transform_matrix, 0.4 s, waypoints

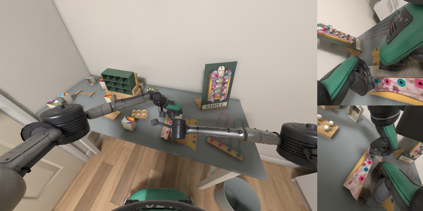R 413 -86 3, -7 3 -100, 95 -32 -7, 32, tips 15 14 108, 16 78 108, 6 43 74, -10 40 66, -21 39 59. L 524 -98 20, 6 -9 -99, -20 97 -10, 0, tips 18 -39 101, 20 -51 100, 6 -43 70, -10 -40 63, -21 -39 56. Base. Head 0 41. Camera 117 0 539, 70 0 -72, 0 -100 0
right matrix: 0.317 0.946 -0.069 0.413 0.948 -0.316 0.031 -0.086 0.008 -0.075 -0.997 0.003; gripper: 0.032; thumb: 0.015 0.014 0.108; index: 0.016 0.078 0.108; middle: 0.006 0.043 0.074; ring: -0.010 0.040 0.066; little: -0.021 0.039 0.059
left matrix: -0.977 -0.204 0.056 0.524 -0.208 0.974 -0.088 -0.098 -0.037 -0.098 -0.995 0.020; gripper: 0.000; thumb: 0.018 -0.039 0.101; index: 0.020 -0.051 0.100; middle: 0.006 -0.043 0.070; ring: -0.010 -0.040 0.063; little: -0.021 -0.039 0.056
base: 0.000 0.000 0.000
head: 0.000 0.720

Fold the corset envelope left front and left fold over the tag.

right matrix: 0.309 0.946 -0.099 0.409 0.951 -0.308 0.024 -0.086 -0.008 -0.102 -0.995 -0.015; gripper: 0.037; thumb: 0.015 0.014 0.109; index: 0.015 0.087 0.114; little: -0.022 0.039 0.059
left matrix: -0.889 -0.455 0.059 0.526 -0.457 0.889 -0.038 -0.096 -0.035 -0.061 -0.998 0.009; gripper: 0.005; thumb: 0.017 -0.033 0.106; index: 0.018 -0.061 0.107; middle: 0.006 -0.043 0.074; ring: -0.010 -0.041 0.067; little: -0.021 -0.039 0.059
